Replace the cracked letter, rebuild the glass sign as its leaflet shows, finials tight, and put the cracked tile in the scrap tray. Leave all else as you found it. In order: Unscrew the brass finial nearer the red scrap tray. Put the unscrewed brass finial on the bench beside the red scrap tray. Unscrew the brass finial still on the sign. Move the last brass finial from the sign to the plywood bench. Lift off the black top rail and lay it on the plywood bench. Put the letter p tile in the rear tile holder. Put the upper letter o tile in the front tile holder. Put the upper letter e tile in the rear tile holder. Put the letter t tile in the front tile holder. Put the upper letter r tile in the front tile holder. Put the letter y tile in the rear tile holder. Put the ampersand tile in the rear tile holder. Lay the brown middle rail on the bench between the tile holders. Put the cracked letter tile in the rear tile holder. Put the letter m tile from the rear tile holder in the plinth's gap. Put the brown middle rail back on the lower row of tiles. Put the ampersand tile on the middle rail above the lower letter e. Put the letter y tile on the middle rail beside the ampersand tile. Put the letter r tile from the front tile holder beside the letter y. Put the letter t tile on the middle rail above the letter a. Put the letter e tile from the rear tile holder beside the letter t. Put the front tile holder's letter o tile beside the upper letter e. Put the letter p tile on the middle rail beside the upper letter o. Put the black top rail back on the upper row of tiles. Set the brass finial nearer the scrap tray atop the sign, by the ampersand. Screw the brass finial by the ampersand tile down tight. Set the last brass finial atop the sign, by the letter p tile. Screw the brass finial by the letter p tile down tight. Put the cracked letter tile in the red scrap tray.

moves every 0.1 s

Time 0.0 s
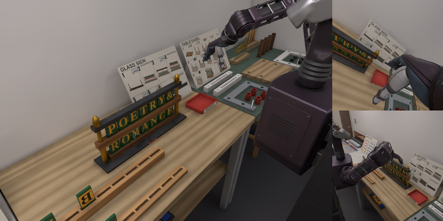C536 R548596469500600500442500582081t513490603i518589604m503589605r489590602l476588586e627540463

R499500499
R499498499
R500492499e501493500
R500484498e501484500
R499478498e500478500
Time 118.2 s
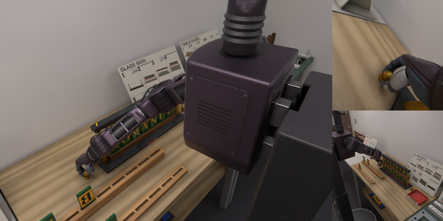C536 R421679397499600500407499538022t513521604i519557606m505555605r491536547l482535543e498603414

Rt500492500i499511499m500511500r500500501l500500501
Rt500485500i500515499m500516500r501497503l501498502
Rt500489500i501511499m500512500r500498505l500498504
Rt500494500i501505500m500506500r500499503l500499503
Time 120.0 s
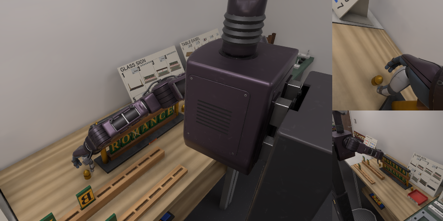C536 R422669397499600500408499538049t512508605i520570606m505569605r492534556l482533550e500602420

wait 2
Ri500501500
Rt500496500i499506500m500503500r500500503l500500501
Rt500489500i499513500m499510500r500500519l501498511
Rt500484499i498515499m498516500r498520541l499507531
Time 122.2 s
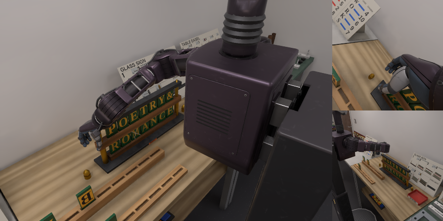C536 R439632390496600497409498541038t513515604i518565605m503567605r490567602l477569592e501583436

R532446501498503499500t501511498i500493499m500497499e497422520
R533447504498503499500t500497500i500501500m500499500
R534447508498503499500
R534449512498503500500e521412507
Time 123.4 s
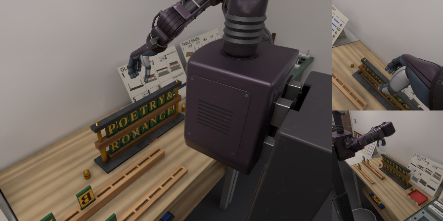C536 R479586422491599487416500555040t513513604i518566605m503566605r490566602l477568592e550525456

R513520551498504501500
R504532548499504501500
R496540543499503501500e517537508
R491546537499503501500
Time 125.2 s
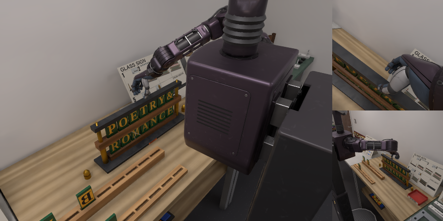C536 R472623453487598483421500561040t513513604i518566605m503566605r490566602l477568592e557554463

hold
hold
hold
R500505498
R500511497
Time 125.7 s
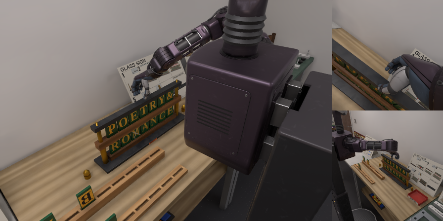C536 R472624453487598483421500561040t513513604i518566605m503566605r490566602l477568592e556554463

R500514497
R500514498
R500514499
R500513499
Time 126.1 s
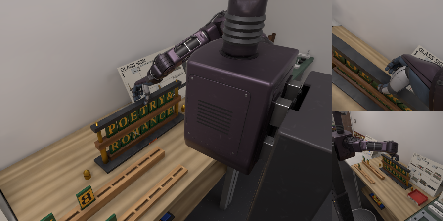C536 R472630453487598483421500561040t513513604i518566605m503566605r490566602l477568592e555557463

R500508499
R500503498
R500500498501501500500
hold
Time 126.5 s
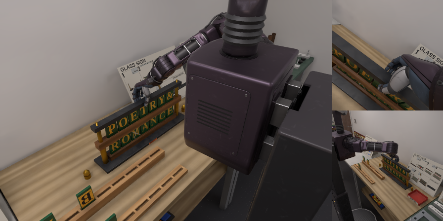C536 R472632453487598484421500561040t513513604i518566605m503566605r490566602l477568592e555559463

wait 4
R500499500
hold
hold
R500500499
hold
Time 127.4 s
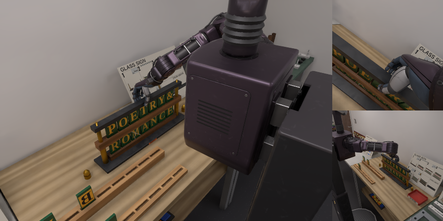C536 R472632453487598484421500562040t513513604i518566605m503566605r490566602l477568592e555559463

hold
Rt500505500i500495500m500495500r500495500l500496500
hold
Rt500505500i500495500m500495500r500495500
Rt500504500i500495500m500495500r500494500l500496500
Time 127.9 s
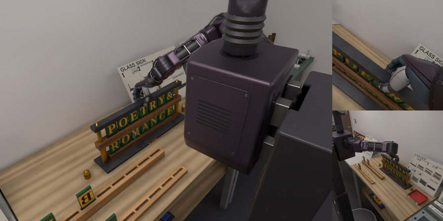C536 R472632453487598484421500562032t513517605i518561605m503561605r490562602l477564592e555559463

Rt500499500i500495500m500495500r500494500l500496500
Ri500495500m500495500r500494500l500496500
Ri500500499m500495500r500494500l500496500
Ri500501500m500495500r500494500l500495500
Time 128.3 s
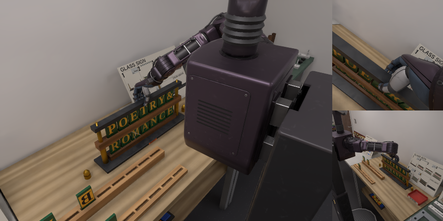C536 R472632453487598484421500562028t513515605i518557605m503556605r490555603l477560592e555559463

Rt500511498i500495499m500498499r500496500l500493500
Rt503533489i499483495m500493497r500495498
Rt506548475i499474489m501488494r501492497
Rt507550470i499473487m501486493r501490496
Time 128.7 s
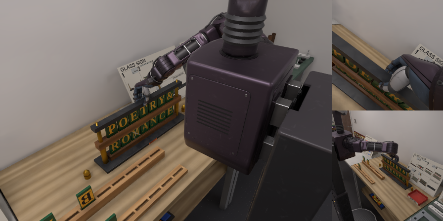C536 R472632453487598484421500561024t513519604i517555605m503555605r489553603l476553592e555559463

Rt507550469i499471486m501484492r501490496l501495499
hold
R500498499
R500494499m499484493
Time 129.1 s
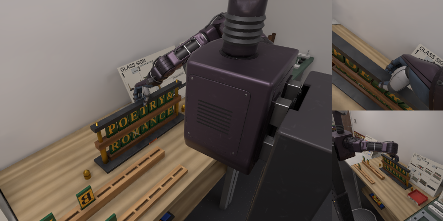C536 R472632453487598484421500561023t514519604i518555605m505554605r490553603l477552592e555559463

R500489498
R501487498500500500500
R501489499
R500493499
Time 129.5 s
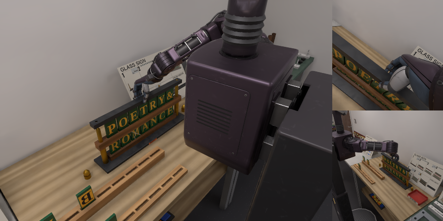C536 R473628453487598484421500561023t514519604i518555605m502554605r489553602l476552592e556557463

R500497498500501499500
hold
hold
hold
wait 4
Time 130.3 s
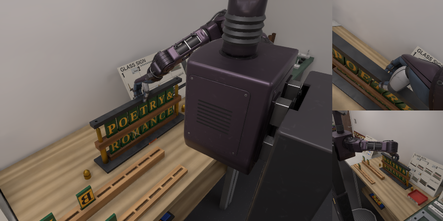C536 R472628453488598483421501561023t513519604i518555605m502554605r489553602l476551592e556556463

R501490498
R501482498e503489499
R500479498e503486499
R500483498
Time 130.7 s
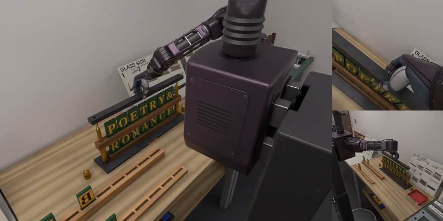C536 R473622453488598483421500561023t515519604i518555605m502553605r490551602l477550592e557553463

R500489498
Rt502549468i499470485r501494498l500501500
hold
hold
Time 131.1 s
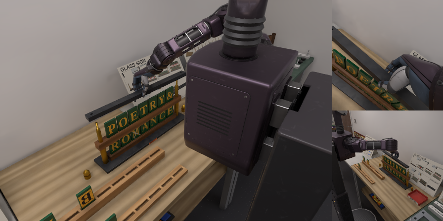C536 R473620453488598484421501561023t516519604i517555605m502553605r490551602l477550591e557552463

Rt503549469r500493497l500499500
Rt505549470
Rt505549469
Rt504549469
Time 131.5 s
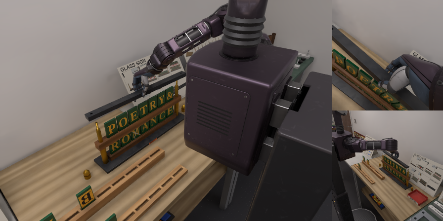C536 R473620453488598484421501561023t516519604i517556605m502553605r489551602l477549591e557552463

Rt502549469
Rt501549469
Rt501549469
hold
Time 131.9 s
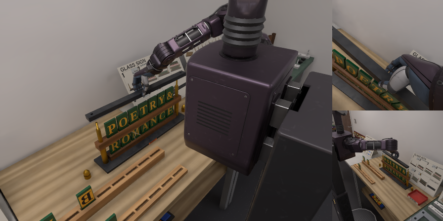C536 R473620453488598484421501561023t515519604i517555605m502553605r489551602l477549592e557552463

hold
hold
hold
Re505506501
Re508515501
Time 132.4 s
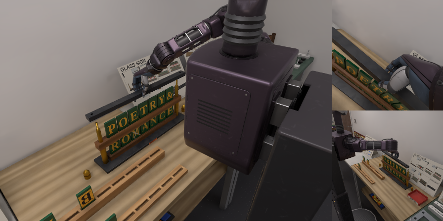C536 R472620453488598483421501561023t515519604i517555605m502553605r489551602l477550592e558553463

hold
hold
hold
hold
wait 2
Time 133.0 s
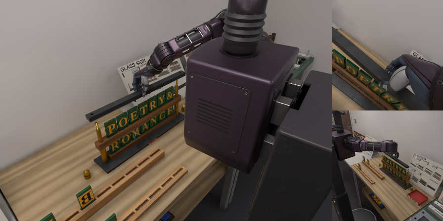C536 R473620453488598484421501561023t515519604i517555605m502553605r489551602l477550592e559556463

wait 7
R500499499
hold
hold
B496500500
B486499500
B472498500
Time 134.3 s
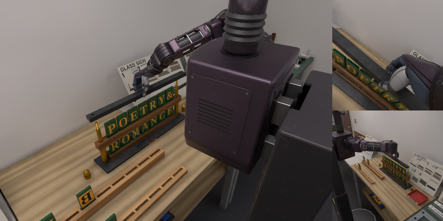C536 R474620452488598483421501561023t515519604i517555605m502553605r489551602l477550592e561556462

B458498499
R506496495501500501500 B448498499
B445497499
R498500499 B444497499
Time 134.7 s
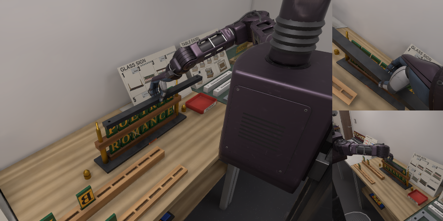C536 R493619439487598484421500562023t515519604i517555605m502553605r489551602l477550592e580556449

B450498500
B458498500
B471498500
B485499500
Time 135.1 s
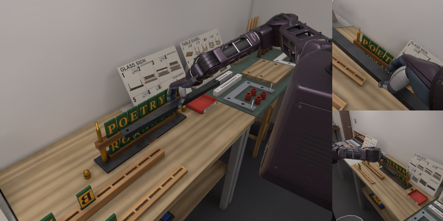C536 R509619429487598484421500562023t515519604i517555605m502553605r489551602l477550592e594556439

hold
hold
hold
hold
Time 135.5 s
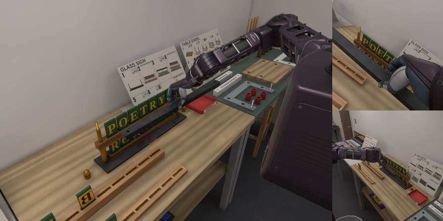C536 R508620430488598484421500562023t515519604i517555605m502553605r489551602l477550592e595556439

hold
hold
hold
hold
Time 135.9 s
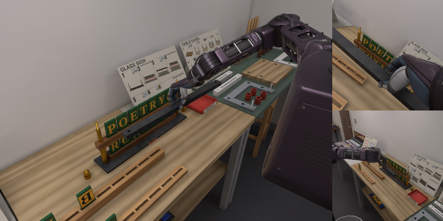C536 R509620429487598484421500562023t515519604i517555605m502553605r489551602l477550592e595556439

R499500499
R500505498e501506500
R501514498e501515500
R500521499e501521500
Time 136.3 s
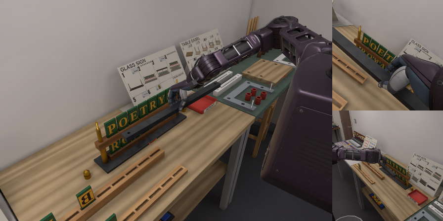C536 R509623429488598484421500562023t515519604i517555605m502553605r489551602l477550592e595559439

R500525499e500523500
R500524499e500523500
R500520498e501521500
R500515498e502518500
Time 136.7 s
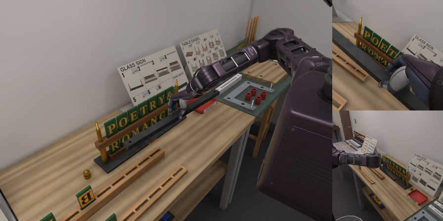C536 R509633429487598484421500562023t515519604i517555605m502553605r489551602l477550592e595568439

Re502511499
hold
hold
hold
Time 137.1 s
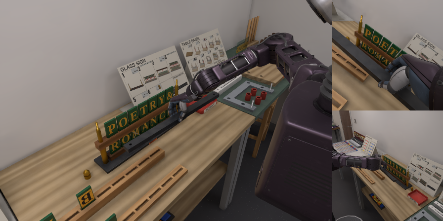C536 R509635429487598484421500562023t515519604i517555605m502553605r489551602l477550592e595571439

hold
hold
R507503510
R515507523
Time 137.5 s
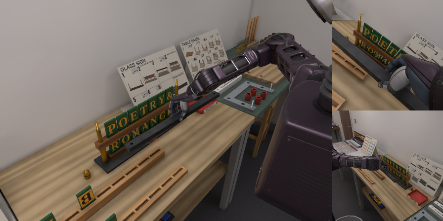C536 R510636432488598484421500562023t515519604i517555605m502553605r489551602l477550592e596571439

R523513536500500501500
R528517543
R530521546500500501500
R529523545499500502500e515503497
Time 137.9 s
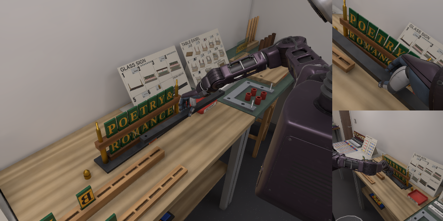C536 R521643450486598483421500561023t515519604i517555605m502553605r489551602l477550592e606573437

R529526544e508504498
R528527544500500501500e503508499
R527530543e500517499
R525532541501500501500e497526499
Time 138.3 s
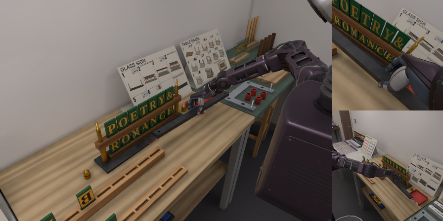C536 R532656468485597482421499561023t515519604i517555605m502553605r489551602l477550592e608576436

R521532533e497531497
R517531524e494531497
R510526513e493525497
R504518505e494518498
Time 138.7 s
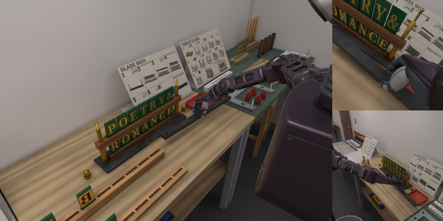C536 R538667478484597482421498561023t515519604i517555605m502553605r489551602l477550592e606588435

R500509500500500501500e496509499
hold
hold
hold
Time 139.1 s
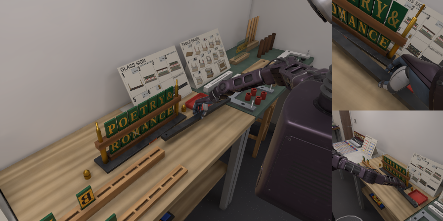C536 R538669478483597482421498561023t515519604i517555605m502553605r489551602l477550592e605590435

R499499498500500499500
R499501498500501498500
R499505498
R499508498
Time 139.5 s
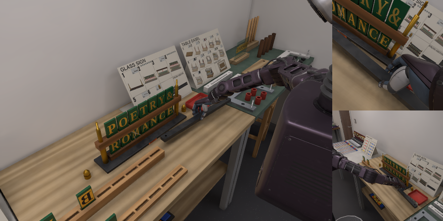C536 R538671478485597482422499562023t515519604i517555605m502553605r489551602l477550592e604590435

R500511498
R500511498
R499511498
R499511499
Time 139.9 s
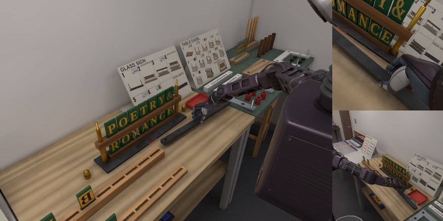C536 R538676477485597482422499562023t515519604i517555605m502553605r489551602l477550592e602594434

R500511499
R500510498
R500506498
hold
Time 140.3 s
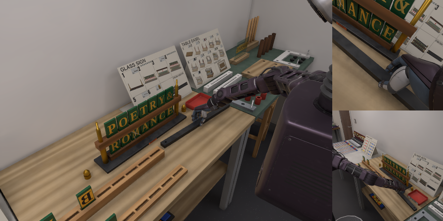C536 R538679478485597482422499562023t515519604i517555605m502553605r489551602l477550592e601598433

Rt505548470
R500500499
hold
Rt503549469
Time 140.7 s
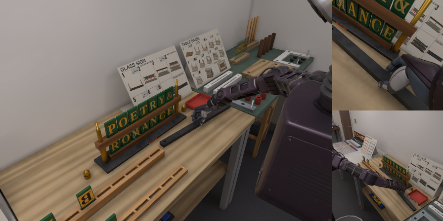C536 R538680478485597482422499562023t516519604i517556605m502553605r489551602l477549592e601598433

Rt499529490i500484495m501492497r500497499
Rt499500500i500499500m500499500r500501500
Rt500498500i500502500m500502500r500502500l500503500
Rt500497499i500504500m500504500r500505500l500505500
Rt499493499i500511500m500511500r500513500l498515500
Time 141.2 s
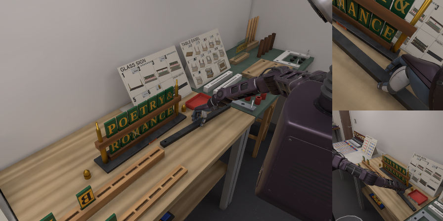C536 R538680477485597482422499562028t516515604i517558605m502554605r489553601l477552592e601598433

Rt498493499i500512500m500514500r500515500l500515500
Rt497496500i500505500m501514500r501515500l500512500
Rt498501501m502510501r501511500l501506500
Rr501507500
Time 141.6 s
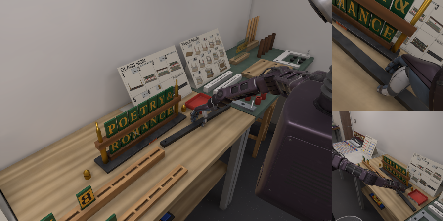C536 R538680478485597482422499562045t513510604i517567605m503569605r490569601l476567592e601598433

Rt499503501m502503501r500501500
Rm501502500r500496501
Rt500501500m501500500r500494501
R499494498i501500500
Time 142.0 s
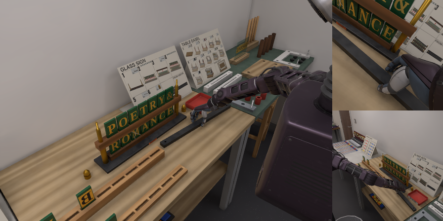C536 R538679478485597482422499562043t513513605i517566605m505571605r490569602l477568592e601598433

R500486498m499496501
R500480499m499495500
R500482499m499496500
R500488499
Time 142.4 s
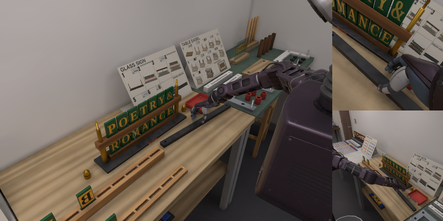C536 R538674478485597482422499562041t513513605i518566605m504566605r490566602l477568592e603593435

R500494499
hold
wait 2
Rt500498500i500503500m500501500r499499499
Rt500491501i501511501m500507501r500488495l501494500
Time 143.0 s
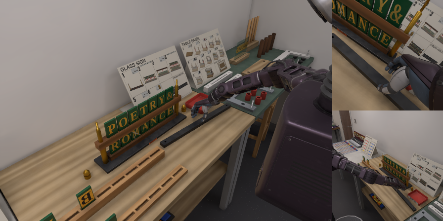C536 R538672478485597482422499562041t513512605i518566605m504566605r490566602l477568592e603592435

Rt500483500i501517500m501516501r501472480l503478493
R499499498t500480498i502517499m502520500r502470464l506465476
Rt500485498i501513498m502517499r502481463l504473463
Rr501494476l502487467
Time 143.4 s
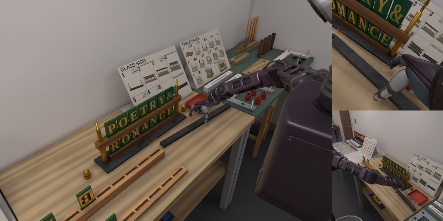C536 R538672478485597482422499562081t513493604i520586605m505586606r491534568l482534570e603592435

Rl500498483
Rm500501500r500500495l501500495
R499497498t500509501i500495501m500494500r500501496l500501497
R495487494t500516501i500488501m500488500
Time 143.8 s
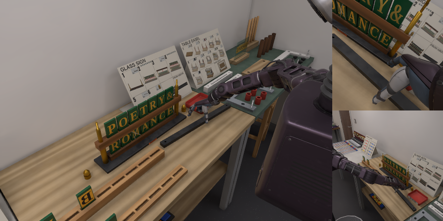C536 R538672477485597482422499562081t513491604i520588605m506589605r492533557l482532552e603592435

R489475489501500500500t500515501i500487501m500489500
R478466481501500499500t500512500i500489500m500488500e495464508
R470463474501500498500t500513500i500489500m500488500e489460508
R466464470501501498500t500513500i500490500m500488500e490467505
